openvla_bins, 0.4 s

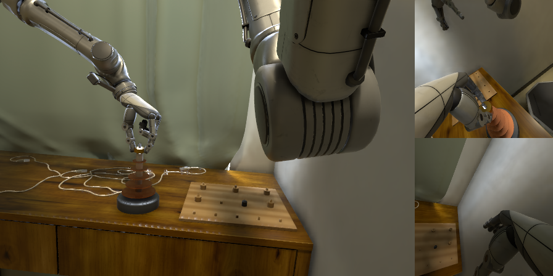R 183 -137 551, -7 98 18, 69 -8 72, 104, tips 9 -10 133, 25 112 135, 7 113 135, -11 113 131. L -177 25 675, -9 100 2, -98 -9 19, 11, tips 15 -32 134, 16 -69 135, 7 -48 68, -11 -46 60. Camera 323, 7 -98 -18

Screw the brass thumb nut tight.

128 128 128 128 128 128 255 128 128 128 128 128 128 128 128 128 128 128 128 128 128 128 123 178 138 0 128 129 128 128 128 128 128 128 128 128 128 128
